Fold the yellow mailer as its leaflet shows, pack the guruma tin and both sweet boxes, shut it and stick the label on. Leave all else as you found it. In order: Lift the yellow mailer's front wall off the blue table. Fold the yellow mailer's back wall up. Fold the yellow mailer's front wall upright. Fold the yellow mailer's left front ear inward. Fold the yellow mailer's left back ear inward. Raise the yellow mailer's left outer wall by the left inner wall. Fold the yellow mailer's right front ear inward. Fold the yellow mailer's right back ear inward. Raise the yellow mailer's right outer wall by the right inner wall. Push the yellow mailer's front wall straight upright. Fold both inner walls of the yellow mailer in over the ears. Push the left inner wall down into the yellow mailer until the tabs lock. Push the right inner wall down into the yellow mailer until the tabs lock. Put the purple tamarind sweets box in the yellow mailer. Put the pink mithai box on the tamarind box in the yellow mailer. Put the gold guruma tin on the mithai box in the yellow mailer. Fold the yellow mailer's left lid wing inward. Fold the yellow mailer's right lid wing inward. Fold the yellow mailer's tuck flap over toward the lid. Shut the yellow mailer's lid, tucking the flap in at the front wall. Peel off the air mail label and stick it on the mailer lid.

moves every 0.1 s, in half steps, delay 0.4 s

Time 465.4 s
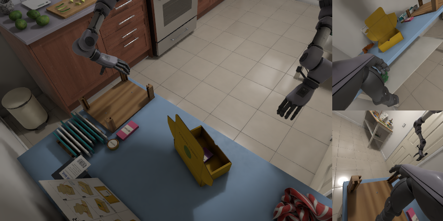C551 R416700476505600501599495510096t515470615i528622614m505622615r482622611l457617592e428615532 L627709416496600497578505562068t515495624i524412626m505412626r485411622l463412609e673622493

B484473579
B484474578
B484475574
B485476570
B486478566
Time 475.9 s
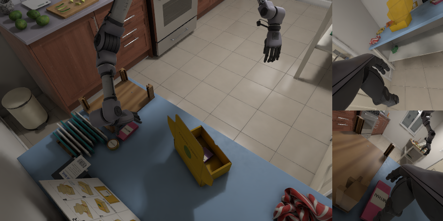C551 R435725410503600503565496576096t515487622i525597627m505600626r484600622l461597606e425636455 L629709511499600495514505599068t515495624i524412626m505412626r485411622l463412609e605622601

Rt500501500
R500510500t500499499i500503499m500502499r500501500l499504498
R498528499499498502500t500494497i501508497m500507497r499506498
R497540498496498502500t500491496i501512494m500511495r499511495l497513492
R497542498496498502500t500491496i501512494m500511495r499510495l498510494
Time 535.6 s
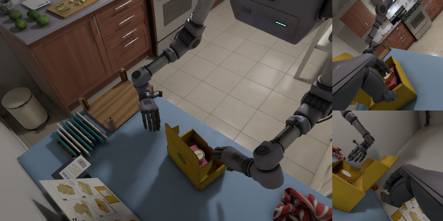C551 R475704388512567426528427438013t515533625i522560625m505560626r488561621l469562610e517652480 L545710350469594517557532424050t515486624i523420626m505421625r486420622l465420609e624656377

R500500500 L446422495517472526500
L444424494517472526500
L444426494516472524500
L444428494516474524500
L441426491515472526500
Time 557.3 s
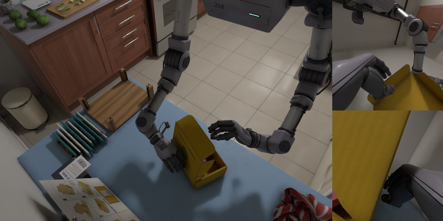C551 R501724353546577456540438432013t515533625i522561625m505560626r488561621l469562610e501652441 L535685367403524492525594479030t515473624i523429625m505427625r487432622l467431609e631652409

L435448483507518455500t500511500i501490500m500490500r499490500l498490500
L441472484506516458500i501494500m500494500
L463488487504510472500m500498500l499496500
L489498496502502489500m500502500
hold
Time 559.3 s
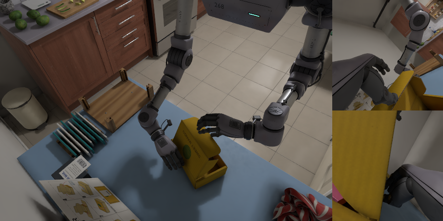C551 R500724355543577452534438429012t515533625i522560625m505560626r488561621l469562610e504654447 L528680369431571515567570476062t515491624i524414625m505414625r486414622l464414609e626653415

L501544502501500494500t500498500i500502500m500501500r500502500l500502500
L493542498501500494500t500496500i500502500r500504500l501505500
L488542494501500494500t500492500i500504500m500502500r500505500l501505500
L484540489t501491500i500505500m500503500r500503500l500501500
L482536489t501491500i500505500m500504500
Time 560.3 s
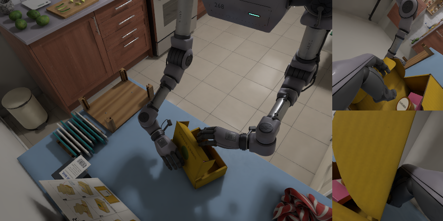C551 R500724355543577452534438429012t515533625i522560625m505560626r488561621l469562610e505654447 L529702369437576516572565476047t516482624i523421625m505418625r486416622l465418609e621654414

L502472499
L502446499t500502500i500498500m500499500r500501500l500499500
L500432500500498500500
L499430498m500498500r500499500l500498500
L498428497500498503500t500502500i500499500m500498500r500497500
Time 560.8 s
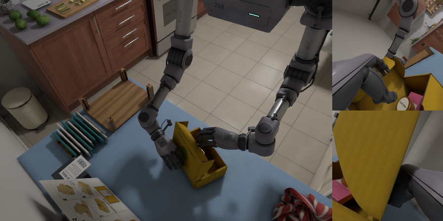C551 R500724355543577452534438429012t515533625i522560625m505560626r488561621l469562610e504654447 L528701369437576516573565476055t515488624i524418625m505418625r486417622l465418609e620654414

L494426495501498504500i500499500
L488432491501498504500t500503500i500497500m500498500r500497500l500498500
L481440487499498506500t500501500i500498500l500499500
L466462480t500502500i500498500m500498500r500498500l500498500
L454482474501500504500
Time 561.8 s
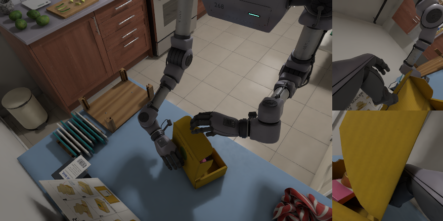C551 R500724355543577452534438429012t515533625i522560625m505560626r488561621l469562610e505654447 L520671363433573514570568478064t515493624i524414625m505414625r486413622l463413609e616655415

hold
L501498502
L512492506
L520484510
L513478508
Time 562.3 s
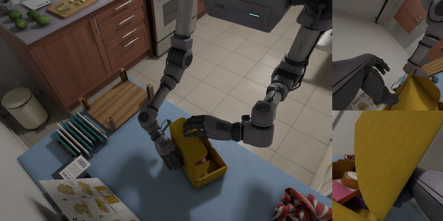C551 R500724355543577452534438429012t515533625i522560625m505560626r488561621l469562610e504654447 L514670360432572513569569479066t516494624i524412625m505412625r486412622l463412609e608656412

L500476500
L496484498t500499500
hold
hold
hold
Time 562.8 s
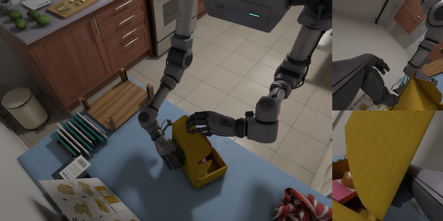C551 R500724355543577452534438429013t515533625i522561625m505560626r488561621l469562610e504654447 L517666361432572513569569479068t515495624i524412625m505412625r486412622l463412609e611656414

L481504491
L465508483
L460510482
L469514485
L487518492
L503522500
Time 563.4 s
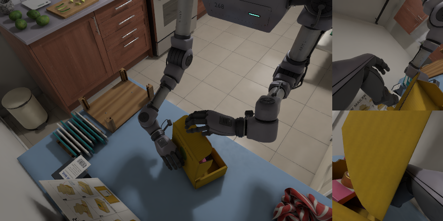C551 R500724355543577452534438429013t515533625i522561625m505560626r488561621l469562610e504654447 L515666360432572513569569479067t515495624i524412625m505412625r486412622l463412609e608656413

L516520508
L523514511
L524512512500500497500
L524514512499500496500
L528520514500498493500
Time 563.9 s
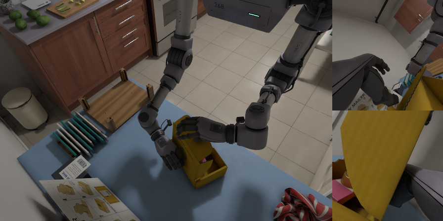C551 R500724355543577452534438429013t515533625i522561625m505560626r488561621l469562610e505654447 L509670357432572513569569479067t515495624i524412625m505412625r486412622l463412609e601656411

L529522516502496489500
L525524514502496489500t500502500
L524528512502496489500
L524528512502498489500
L521530512502498489500t501503500
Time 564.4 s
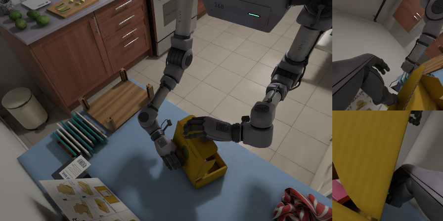C551 R500724355543577452534438429013t515533625i522561625m505560626r488561621l469562610e504654447 L516674361434574512572567479065t515493624i524412625m505412625r486412622l463412609e609656414

L520530510501496492500
L517530510501496492500
L510520507t500503500
L501508502499500498500
L500502500
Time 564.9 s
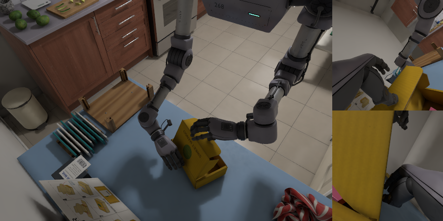C551 R500724355543577452534438429013t515533625i522561625m505560626r488561621l469562610e504654447 L523682364442581511579559483065t515493624i524412625m505412625r486412622l463412609e612654419

Lt499500500
Lt500499500
L500496497500498500500t500502500i500496500m500496500r500496500l499497499
L502490489500494500500i500495500
L500486483500490497500t500503500m500496500r500496500l499497499
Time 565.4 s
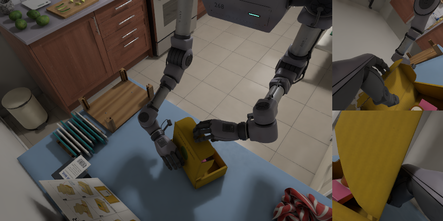C551 R500724355543577452534438429013t515533625i522561625m505560626r488561621l469562610e504654447 L526686366445583511581556484069t515496625i524412625m505412625r486412622l463412609e614654422

L499486481500488497500t500505500i500496500m500495500r500495500l499496498
L495492479499490498500t500503500i500498500m500497500r500497500l499497499
L492502476499490498500t500505500i500495500m500495500r500495500l499495498
L487506472500490497500t500503500i500497500m500497500r500497500l499496498
L484508472500492497500t500505500i500495500m500495500r500495500l499496498
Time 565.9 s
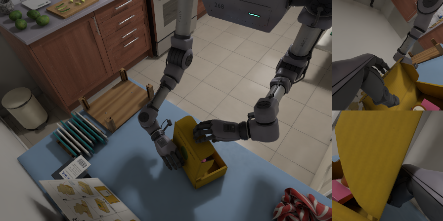C551 R500724355543577452534438429013t515533625i522561625m505560626r488561621l469562610e504654447 L526684363446583508582555488075t515498625i525408625m505408625r485408622l463409608e614654422

L484510475499492498500t500502500i500498500m500497500r500497500
L485514479499492498500t500504499i500496500m500495500r500495500l499496498
L484516482499492498500l500498499
L487516482500494497500t500505499i500495499m500495500r500495500l499496498
L489518486500494497500m500496500
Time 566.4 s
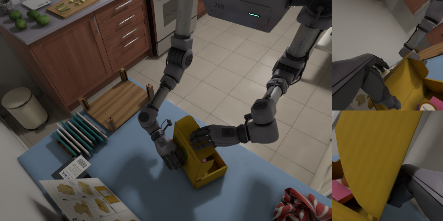C551 R500724355543577452534438429013t515533625i522561625m505560626r488561621l469562610e504654447 L523685356447585504584553495088t515505625i525402625m505402625r485402622l462404606e610655420

L493522490499496498500
L496528495r500499500
L498530494
L507524500
L520514507500502500500
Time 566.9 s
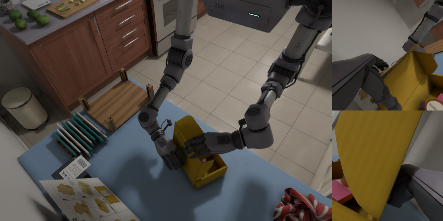C551 R500724355543577452534438429013t515533625i522561625m505560626r488561621l469562610e505654447 L519689351448586500586552501096t515511623i526395625m505395625r484395622l460398603e605655418

L531508515500504500500i500501500
L533506515
L532508513500504500500
L532510513
L532512513500502500500
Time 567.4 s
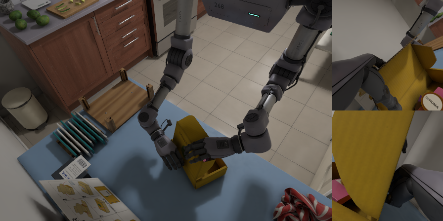C551 R500724355543577452534438429013t515533625i522561625m505560626r488561621l469562610e504654447 L521695351448586500586552501096t515512623i526393624m505394625r484394622l460398603e608655416

L531514515500502500500
L523512511i500502501
L511508504500502500500i500503501
hold
hold
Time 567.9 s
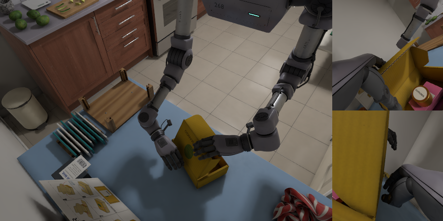C551 R500724355543577452534438430013t515533625i522561625m505560626r488561621l469562610e504654447 L529698355448586501586552498096t515512623i526393624m505394625r484394622l460398603e618654417

Lt501500500i500504501
L508504504i500505501
L522508509i499506502
L529514513t500501500i499508503
L531520515i499509503
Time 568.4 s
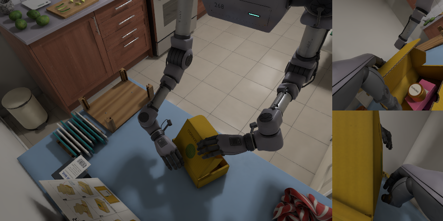C551 R500724355543577452534438429013t515533625i522561625m505560626r488561621l469562610e504654447 L532699356448585502585552498096t515512623i526394624m505394625r484394622l460398603e622653417

L529524513i499508502
L528528511i499508502
L526530511499504498500t499498501
L523532511t499498501i499509502
L522534509500504497500t499497501i499511503
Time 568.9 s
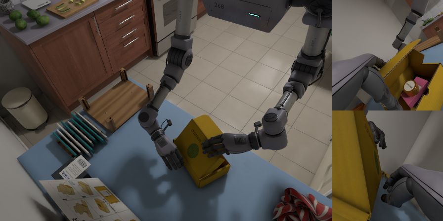C551 R500724355543577452534438429013t515533625i522561625m505560626r488561621l469562610e504654447 L538702359448585502585552498096t516514622i526397625m505394625r484394622l460398603e628651418

L519536509i499512503
L516538508500506497500t499497501i499513503
L513538508i499515503
L511530504t498496501
L504516502499504498500
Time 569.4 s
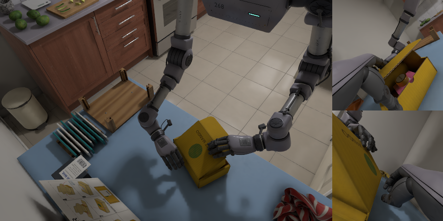C551 R500724355543577452534438429013t515533625i522561625m505560626r488561621l469562610e504654447 L545710362448585502585552496096t516513623i526394624m505394625r484394622l460398603e633650417

Li499513503
Li499512503
Li499510502
Lt500499500i499507501
hold
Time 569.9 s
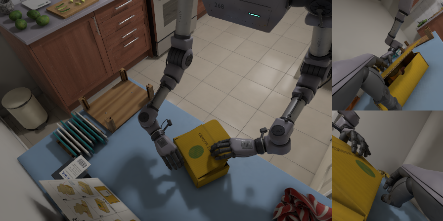C551 R500724355543577452534438429013t515533625i522561625m505560626r488561621l469562610e504654447 L548717363447585503585553494096t515511623i525400625m505394625r484394622l460398603e634650414

Lt501500500
Lt500501500
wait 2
Lt500499500
Lt500498500
hold
L500502500t500498500
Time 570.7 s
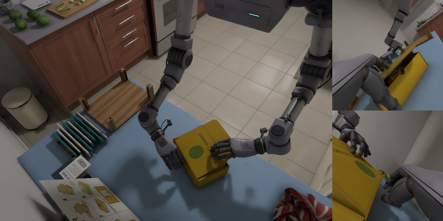C551 R500724355543577452534438429013t515533625i522561625m505560626r488561621l469562610e504654447 L548717363448585503585552494096t515513623i525403626m505394625r484394622l460398603e634650414

hold
Lt500497500
Lt500497501
Lt500498500
hold
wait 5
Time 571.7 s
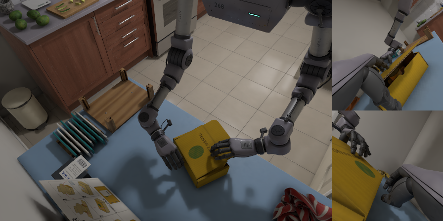C551 R500724355543577452534438429013t515533625i522561625m505560626r488561621l469562610e504654447 L547717363448585504585552494094t516508623i525403626m505394625r484394622l460398603e634650414

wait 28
L515496507
L529490513
L535486517t500502501
L528476514t499499502i499507502m500505500r500505500l501504502
L524462512t500501501m500501500r500502500l500501501
L523448511i500503501m500502500r500502500l500501501
L519442509i500498500
L513438508t500498500i501491498r500501500
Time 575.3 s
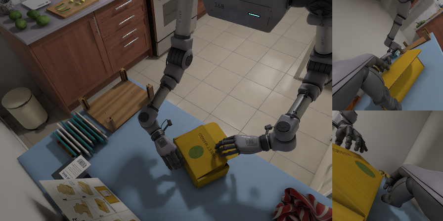C551 R500724355543577452534438429013t515533625i522561625m505560626r488561621l469562610e504654447 L553714366448586503585552494093t515509623i525407627m505394625r484394622l460398603e640647415

L511434504i501489497r500503500l500502501
L510438503t500491502i501493498m500502500
L504462502t500489502i500497499m500504500
L501488502t500501500i501494498m500502500l500499500
L498500501t500501500l500501500
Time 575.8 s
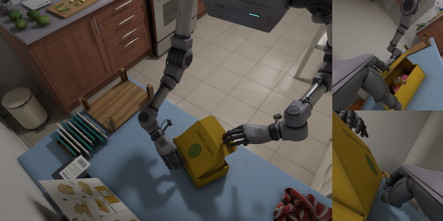C551 R500724355543577452534438429013t515533625i522561625m505560626r488561621l469562610e504654447 L558699368449586503586551494090t515508624i525407628m505397625r484397622l461400604e653639417

Lt500507498i501491497l500501500
Lt500504499i501493498
hold
R504500502500502500500 L492484503500502500500t500498500i500498499m500503500r500503500l500499499
R508500504 L479456508500506500500i500501499
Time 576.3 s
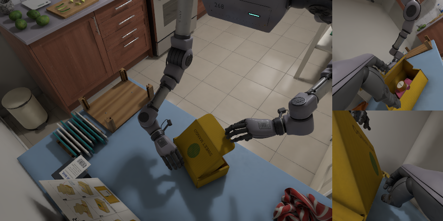C551 R500724355543577452534438429013t515533625i522561625m505560626r488561621l469562610e504654447 L559692368448586504585552494086t515503625i525404627m505400625r484400622l462404606e659634415

R511500504500502500500 L469440513500510500500t500495500i500500499m500505500r500505500l500501500
R511500504 L462438513500510500500l500499500
R509500506500502500500 L456452510500510500500t500496500i500500498m500505500r500505500l500501500
L443472507500510500500t500496500i500503498m500504500r500504500
L440492502500510500500t500496500i501492498m500505500r500505500l501502501
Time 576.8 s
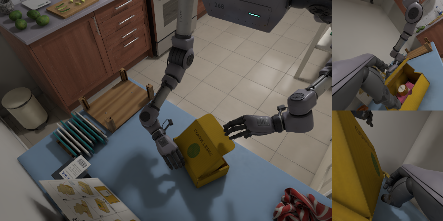C551 R501724356542577452533438429013t515533625i522561625m505560626r488561621l469562610e506655448 L556686370449586505585552491085t515504625i525404627m505402625r485402622l462408608e658635416

L443504500500510500500t499496500m500505500r500504500
L454514499500508500500t499496500m500505500r500505500l500501500
L466524498t500496500
L482528499502502499500i500503501m500501500r500498500l500498499
L498530501t501487500i499510503m500503500r500498500
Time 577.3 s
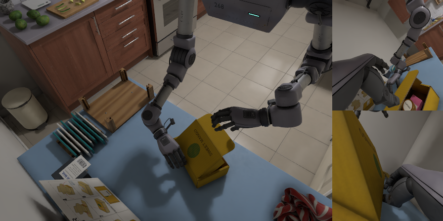C551 R503724356541577451532438429013t515533625i522561625m505560626r488561621l469562610e508655450 L542678372450586510584551483077t516497625i525400626m505410625r485410622l463412610e639646423

L510530503t500499500i500503500m500501500r500501500l500501500
L514530505i500503499
L512530506i500503499m500499500
L512532506500500503500i499507499
L511534504500502503500i499509500
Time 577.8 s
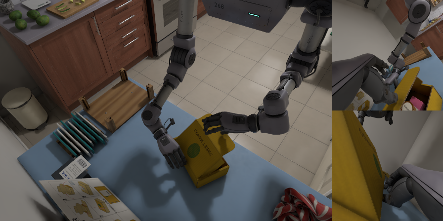C551 R503724356541577451532438429013t515533625i522561625m505560626r488561621l469562610e508655450 L537684372450586512584551480064t515487625i525403627m505415625r485411622l463411609e625650425

L510534503501504502500t500492500i500502501m500502500
L503532500501504504500t501480498i500506501m500506499
L499532498499504506500t501476496i499508500m500507499
L493532498499504508500t500509500i500504499m500498500r500501500l500501500
L484528492500502510500t499521501i500499499
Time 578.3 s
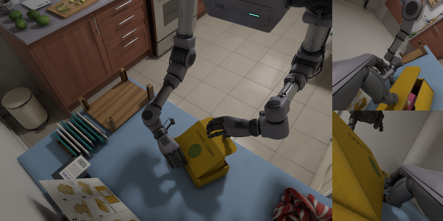C551 R503724356542577451532438429013t515533625i522561625m505560626r488561621l469562610e508655450 L540693373449585513583552480064t515491625i524411626m505414625r486414622l464414609e629649424

L478522487502502509500t499522501i500500499m500498500r500503500l500502500
L474516485500502507500t499514500i500500499m500500501r500501500l500501500
L479508488499502506500i500500501
L489502496i500499500m500499500
L497502500501500502500t498500500
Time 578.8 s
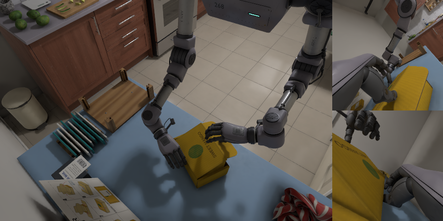C551 R503724356542577451532438429013t515533625i522561625m505560626r488561621l469562610e508655450 L538701372444581514578558477058t516489624i524415625m505416625r486414622l464415609e628651419

Lt498498500
Lt499496500
Lt499495500
Lt499494500
L500498500t500497500m500501500r500501500
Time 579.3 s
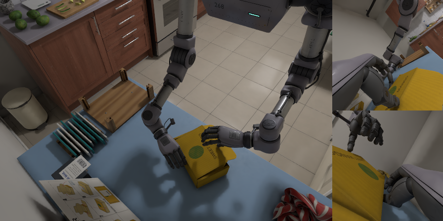C551 R503724356542577451532438429013t515533625i522561625m505560626r488561621l469562610e508655450 L534703370441579515576561477068t515499624i524416625m505415625r486415622l464416609e624653416

L507476502500500503500t500495500
L515450504499498506500t501495500i500502500
L524438505499498506500t501489500i500506500m500503500
L525434507499498506500t500498500i500501500m500501500r500501500l500501500
L532446509498496511500
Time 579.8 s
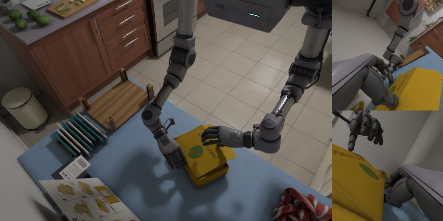C551 R503724356542577451532438429013t515533625i522561625m505560626r488561621l469562610e508655450 L534702370441579515576561477064t514495624i524416625m505416625r486416622l464416609e625653416

L545458514499494518500t500502500i500499500m500501500r500502500l500502500
L559476519497494527500
L567488523497492532500t500499500m500501500
L565502521496492535500t500498500i500501500r500502500l500501500
L552516516496492535500t500492500i500504500m500502500r500503500l501502500
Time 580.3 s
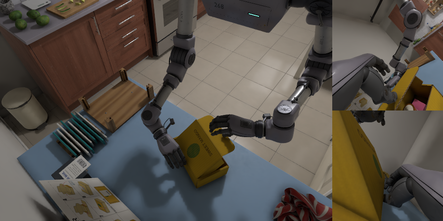C551 R503724356542577451532438429013t515533625i522561625m505560626r488561621l469562610e508655450 L542686372435575512572566478056t515488624i524418625m505417625r486417622l464417609e639647417

L534532510496492535500t500498500i500502500r500502500
R500500500 L522548503495492534500t500494500i500503500m500502500r500502500l501503500
L514554502493492535500t500501500i500500501r500501500l500501500
L512554503495494534500t500498500i500501500r500501500l500501500
L507536502497496522500t500502500i500501500m500502500r500501500
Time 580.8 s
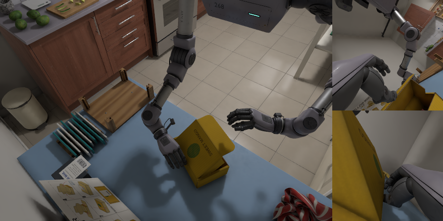C551 R503724356542577451532438429013t515533625i522561625m505560626r488561621l469562610e508655450 L556685377415552504550584479049t515484624i523420625m505419625r486420622l465419609e660634410

L501516502
Lm500501500
L500500500
hold
hold
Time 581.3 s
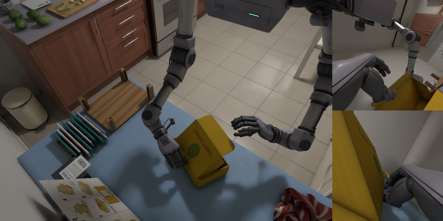C551 R503724356541577451532438429013t515533625i522561625m505560626r488561621l469562610e508655449 L559695378404527496527594478046t515483624i523422625m505422625r486422622l465421609e646644410

L484498492t500498500i500503500m500503500r500503500l501503500
L467496485t500496500i500502500m500501500r500506500l501506500
L460496482t501485498i499507499m500504499
L461496484t500499500i500502500m500502500r500501500l500501500
L464498484t500499500i500504500m500504500r500503500l500502500
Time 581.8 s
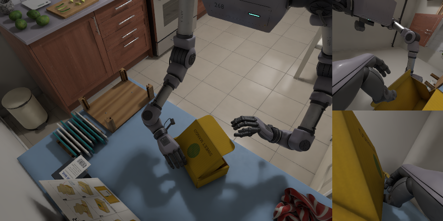C551 R503724356542577451532438429013t515533625i522561625m505560626r488561621l469562610e508655449 L559696378404528497528594478046t515484624i523422625m505422625r486422622l465421609e646645410

L468500487t500499501i500505501m500505501r501506500l501506500
L473500487t500493500i499508500m500508500r501509500l502509500
L477502489t500490500i499507500m500510500r500505500
L485502493t500497500i499506500m500505500r501506500l501505500
Lt500497500i500505500m500505500l501504500
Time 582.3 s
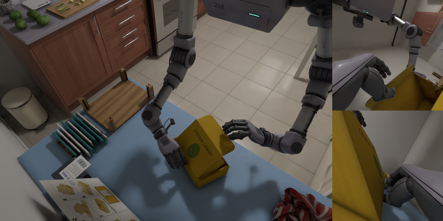C551 R503724356542577451532438429013t515533625i522561625m505560626r488561621l469562610e508655449 L549695373404527497527594478035t515478624i523429625m505427625r487428622l467427609e640648409

Lt500497500
Lt500495499i500503499m500502499r500504500l501504500
Lt500501500i500502500m500501500r500502500l500502500
Lt500499500i500504500m500504500r500505500l501504500
Lt500498500i500504500r501506500l501505500
